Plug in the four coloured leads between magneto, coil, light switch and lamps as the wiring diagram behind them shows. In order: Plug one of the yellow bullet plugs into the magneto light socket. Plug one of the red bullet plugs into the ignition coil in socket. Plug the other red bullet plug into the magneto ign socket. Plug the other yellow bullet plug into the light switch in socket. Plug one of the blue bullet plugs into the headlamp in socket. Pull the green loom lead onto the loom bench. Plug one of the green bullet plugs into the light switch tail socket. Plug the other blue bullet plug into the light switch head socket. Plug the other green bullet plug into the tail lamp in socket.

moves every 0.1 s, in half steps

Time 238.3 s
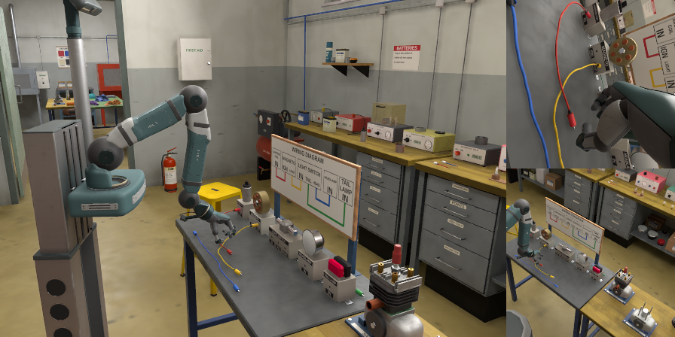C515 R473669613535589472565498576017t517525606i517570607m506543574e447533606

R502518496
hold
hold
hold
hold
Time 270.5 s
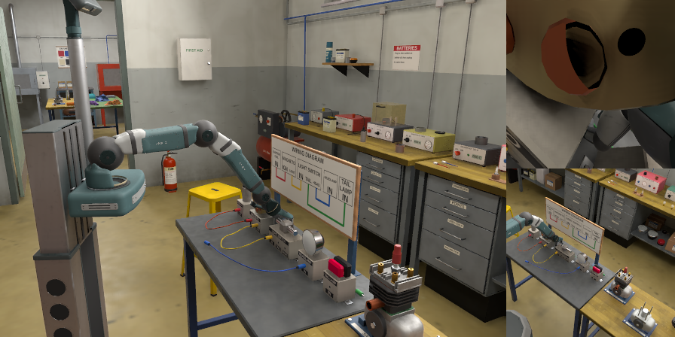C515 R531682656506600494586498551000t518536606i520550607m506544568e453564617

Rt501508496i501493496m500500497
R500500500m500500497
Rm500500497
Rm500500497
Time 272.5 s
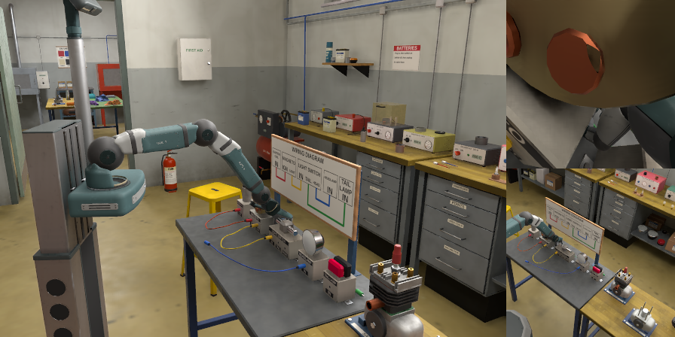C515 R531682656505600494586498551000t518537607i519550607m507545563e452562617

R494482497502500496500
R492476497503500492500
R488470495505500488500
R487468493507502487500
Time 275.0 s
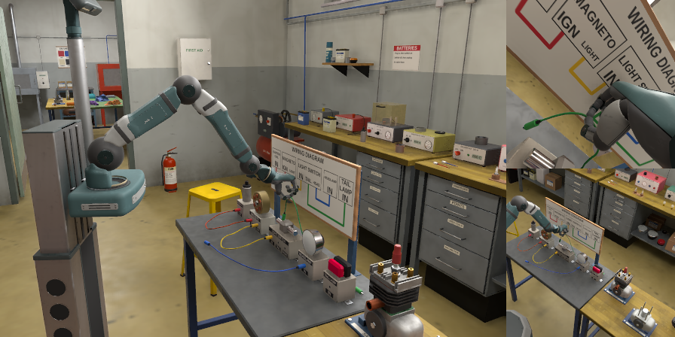C515 R537630633536593503586465537000t518537607i520549608m507545563e441522601

R536404415497512494500
R538408411497514494500
R541412405497514494500
R541414401497514494500
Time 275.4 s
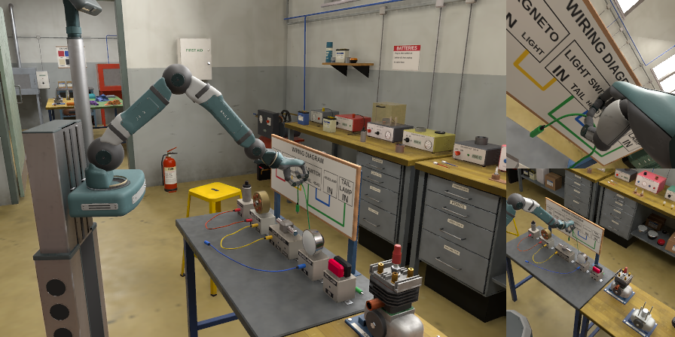C515 R543613618540592498588462530000t518537607i520549608m507545563e435513593

R543416402497516494500
R543416402499516494500
R543416402499516492500
R543414402497514492500
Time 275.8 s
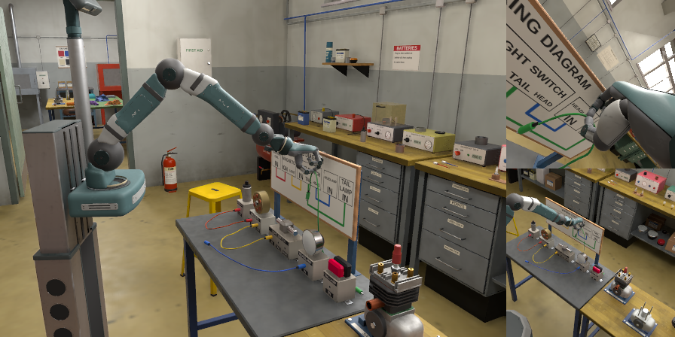C515 R553593595544589492589458520000t518537607i520549608m507545563e432509585

R543412402497514492500
R543410406499514492500
R545408406499514490500
R545408408499514490500
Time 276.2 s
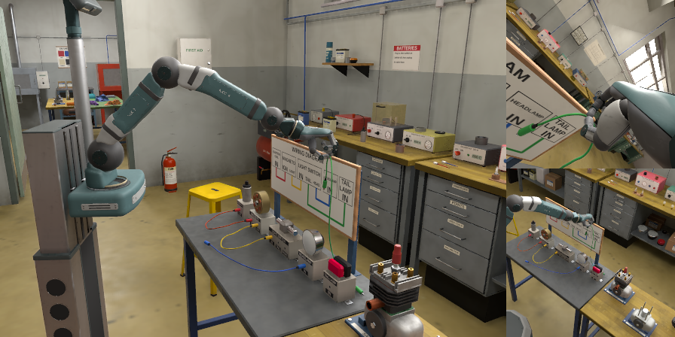C515 R561577578547587487588454513000t518537607i520549608m507545563e431508579

R542410414499512490500
R538412419499512490500
R533414427499510488500
R530416433497510488500
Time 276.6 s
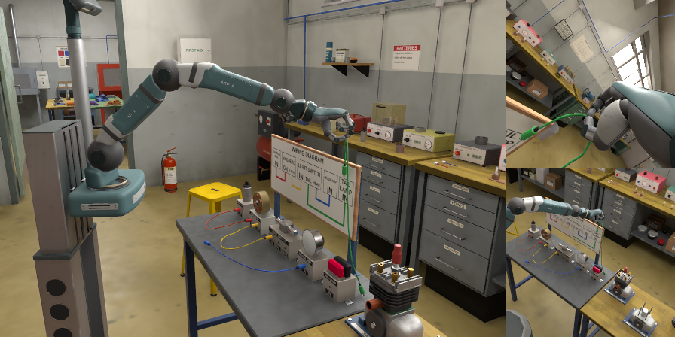C515 R571557559552583482585447505000t518537607i520549608m507545563e433510575

R525416444497508488500
R520418454497506490500
R513418471499504490500
R505418484499502490500
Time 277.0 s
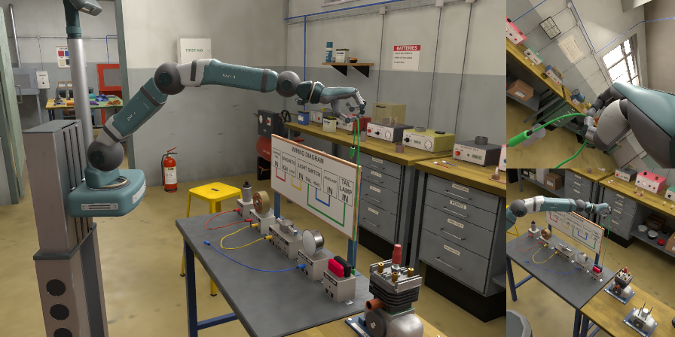C515 R575542550557579478582442503000t518537607i520549608m507545563e434512572

R498420498499500492500
R493424507499500492500
R493436511499498494500
R493448511498498496500
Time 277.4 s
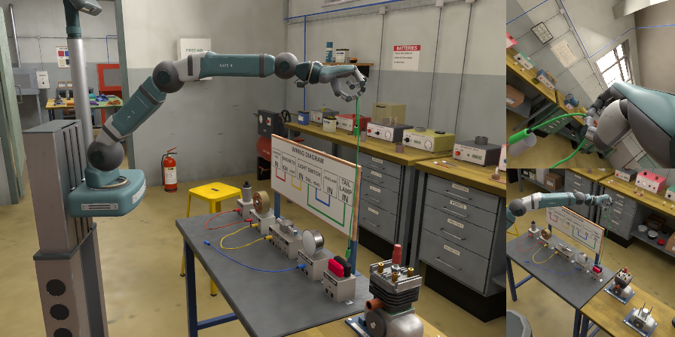C515 R575524551562575478578437503000t518537607i520549608m507545563e433511572

R495464508
R497478506500500498500
R498490504500500498500
hold
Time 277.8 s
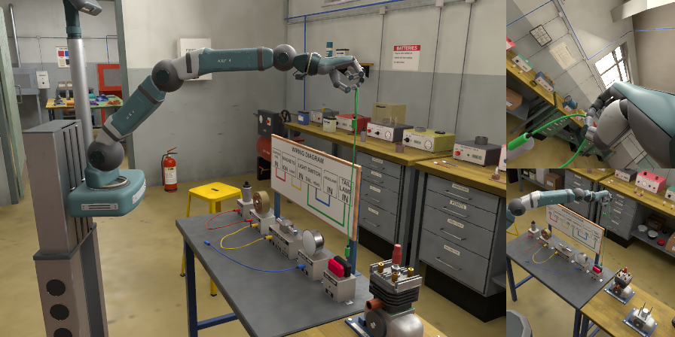C515 R574519552563575478577436504000t518537607i520549608m507545563e432510573

hold
hold
hold
hold
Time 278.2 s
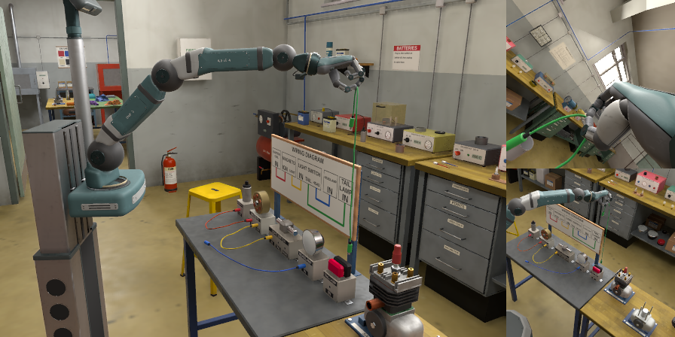C515 R574519552563574478577436504000t518537607i520549608m507545563e432510573

hold
hold
hold
hold
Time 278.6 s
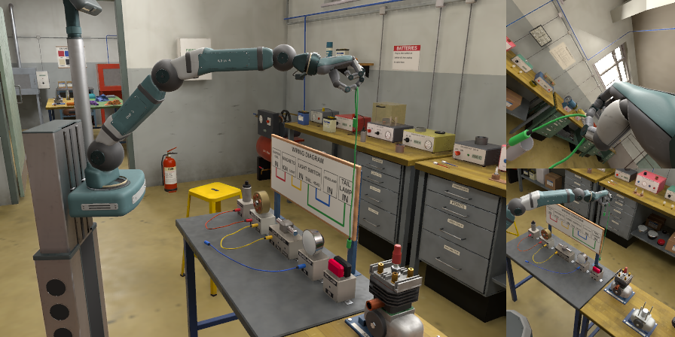C515 R574519552563574478577436504000t518537607i520549608m507545563e432510573

hold
hold
hold
hold
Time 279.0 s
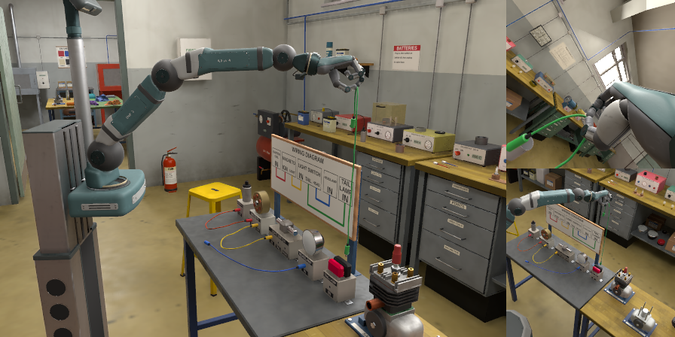C515 R574519552563574478577436504000t518537607i520549608m507545563e432510573

hold
hold
hold
hold
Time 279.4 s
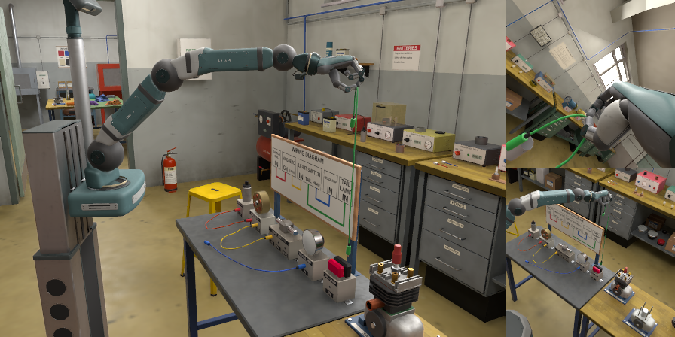C515 R574519552563574478577436504000t518537607i520549608m507545563e432510573

hold
hold
hold
hold
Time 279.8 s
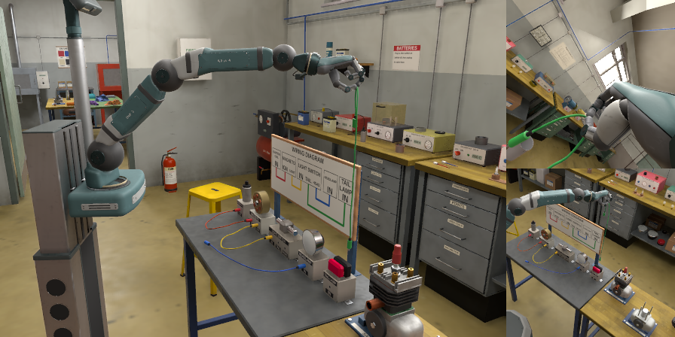C515 R574519552563574478577436504000t518537607i520549608m507545563e432510573

hold
hold
hold
hold
